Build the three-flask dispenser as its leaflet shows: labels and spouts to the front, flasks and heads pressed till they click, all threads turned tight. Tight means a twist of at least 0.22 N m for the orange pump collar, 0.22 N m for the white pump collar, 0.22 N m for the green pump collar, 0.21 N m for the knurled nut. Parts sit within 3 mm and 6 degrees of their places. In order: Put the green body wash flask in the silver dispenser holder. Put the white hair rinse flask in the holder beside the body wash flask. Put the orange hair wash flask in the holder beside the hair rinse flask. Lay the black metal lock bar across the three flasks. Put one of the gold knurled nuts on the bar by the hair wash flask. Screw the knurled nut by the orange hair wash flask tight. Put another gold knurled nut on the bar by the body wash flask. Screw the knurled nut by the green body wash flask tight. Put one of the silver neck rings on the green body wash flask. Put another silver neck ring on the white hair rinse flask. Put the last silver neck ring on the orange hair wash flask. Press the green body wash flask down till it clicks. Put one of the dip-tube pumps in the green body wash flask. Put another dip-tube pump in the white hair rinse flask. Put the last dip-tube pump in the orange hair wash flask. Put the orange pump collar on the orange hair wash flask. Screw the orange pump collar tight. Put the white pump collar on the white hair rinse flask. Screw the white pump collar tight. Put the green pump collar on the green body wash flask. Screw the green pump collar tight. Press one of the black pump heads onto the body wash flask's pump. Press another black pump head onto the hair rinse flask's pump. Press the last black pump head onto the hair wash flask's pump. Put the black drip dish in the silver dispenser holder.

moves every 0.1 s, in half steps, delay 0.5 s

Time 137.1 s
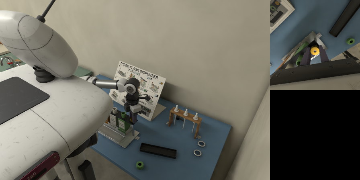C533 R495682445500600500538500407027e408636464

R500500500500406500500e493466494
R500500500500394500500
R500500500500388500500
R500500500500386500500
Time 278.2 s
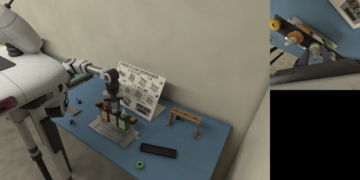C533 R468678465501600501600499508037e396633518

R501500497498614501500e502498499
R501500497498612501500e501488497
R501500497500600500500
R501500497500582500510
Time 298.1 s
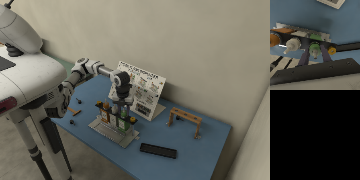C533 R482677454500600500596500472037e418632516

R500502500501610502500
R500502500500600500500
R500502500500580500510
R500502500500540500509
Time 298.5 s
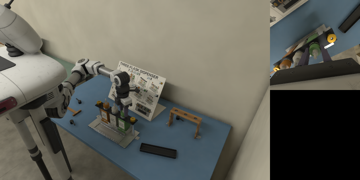C533 R482677454500600500548500413037e418633516

R500502500500498500500
R501500502502458499500
R501500502502428499500
R500500500500406500500
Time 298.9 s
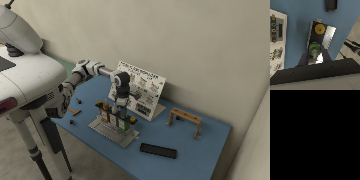C533 R482678454500600500476500403037e418635516

R500500500500394500500
R500498500500390500500
R500498500502390499500
R500500500502388499500
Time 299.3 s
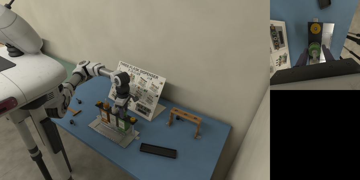C533 R482678454500600500470500405047e418635516

R500500500500388500500
R500500500499388498500
R500500500501388497500
R498500501500388500500e488450488
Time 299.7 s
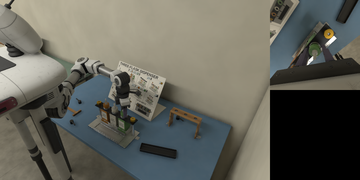C533 R482678454500600500539500408046e417629515

R498500501500388500500
R500498500500388500500e495478494
R499500498502388499500e500500500
R500500500502388499500e500500500
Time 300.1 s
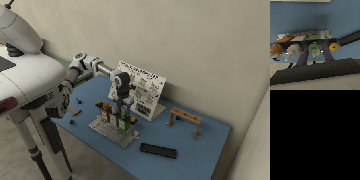C533 R482678454500600500589500454046e415622514

R500500500502388499500e501504502
R500498500499388498500
R502500499499388498500e499508503
R501500502502388499500e501504502
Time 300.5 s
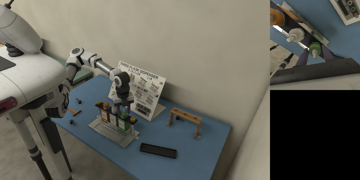C533 R482678454500600500592500540046e413613512

R500500500502388499500e503508503
R500500500502388499500e500498500
R499500498500390500500e499496498
R500500500500388500500e501504502
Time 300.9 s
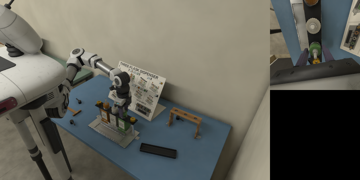C533 R482678454500600500536500593046e413613512

R500500500500390500495
R500500500502400499500e499494498
R500500500502418499500e503508501
R500500500500450500500
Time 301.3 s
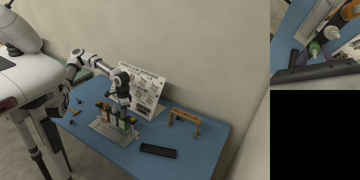C533 R482677454500600500469500595046e414614512

R500500500500480500495
R500500500
R502500499500502500495
hold
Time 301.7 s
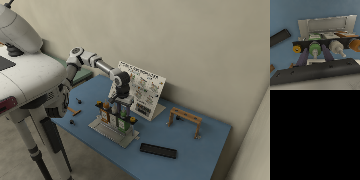C533 R482677454500600500408500539046e413613512

hold
hold
R500500500500508500500
R500500500500522500500
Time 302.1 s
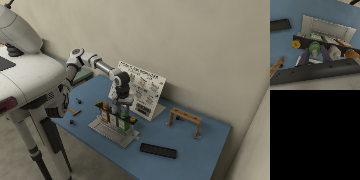C533 R482677454500600500401500517037e414614512

R500500500499548498500
R500500500499572498500e504534509
R500500500500592500500
R502500499500604500500
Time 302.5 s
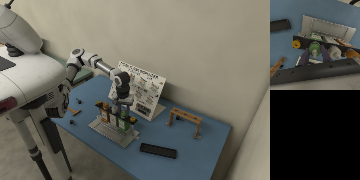C533 R482677454500600500402500518037e414614512

R502500499498610501500
R502500499498612501500e507544510
R500500500498612501500
R502500499498612501500
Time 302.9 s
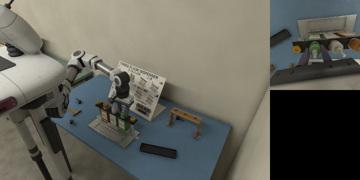C533 R482678454500600500416500554037e414618513

R501500497498612501500
R500500500498614501500
R500500500497612499500e497500499
R500500500498612501500
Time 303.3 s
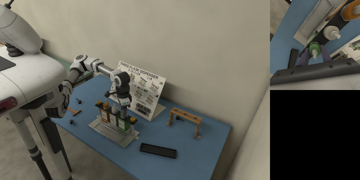C533 R482678454500600500477500597037e416625515

R499500498498612501500
R499502498498612501505e498500501
R502502499498612501500e497488499
R502502499500612500500
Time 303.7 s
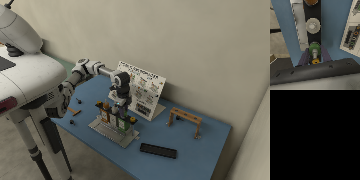C533 R482678454500600500553500585037e418632515

R500502500500614500500e504506498
R500502500498612501500e497494499
R500502500498612501500
R500502500500612500500e503514501
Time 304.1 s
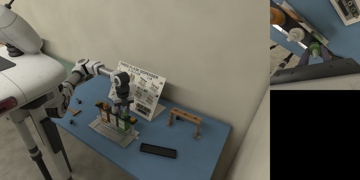C533 R482678454500600500595500532037e418632516

R500502500500612500500e498498501
R502502499500612500500
R502502499500612500500
R502502499500612500500
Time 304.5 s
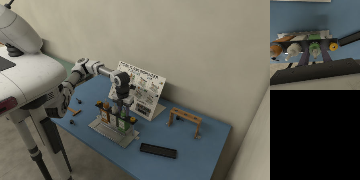C533 R482678454500600500585500447037e417631516

R500502500500600500500
R500502500500582500510
R502502499500542500509
R502502499500498500500e499486498
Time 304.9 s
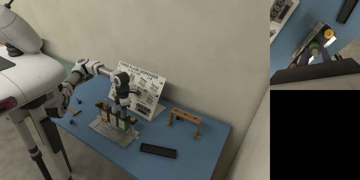C533 R482678454500600500522500402037e417632516

R500502500500456500500e488448497
R499498503500428500500
R499498503500406500500
R500500500499394498500
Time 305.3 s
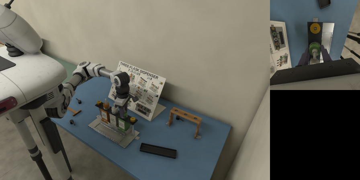C533 R482678454500600500463500407037e419637516

R500500500502388499500
R500500500502388499500e490456493
R500500500500388500500e492462493
R500500500499386498500e493476494
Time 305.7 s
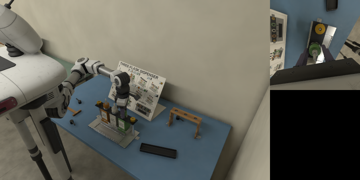C533 R482678454500600500492500400046e417630515

R500500500500386500500
R500500500500388500500
R500500500500388500500
R500500500502388499500e492470493
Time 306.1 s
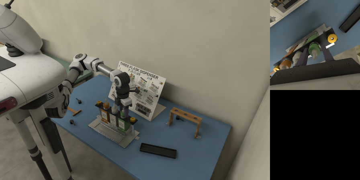C533 R482678454500600501564501423046e416623514

R498500501502386499500e495480494
R500500500502386499500e500508504
R500498500500388500500
R500500500499388498500e499508503
